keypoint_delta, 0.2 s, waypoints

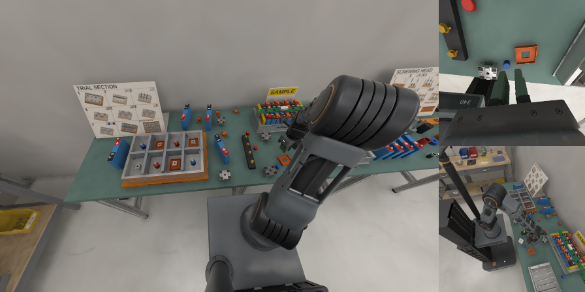R 319 587 390, 1 100 1, 91 -1 42, 14. Base. Head -5 56. Camera 718, 0 83 56, 100 0 0

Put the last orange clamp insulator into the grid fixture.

R525545509466501489533501511 B500500500 E500499
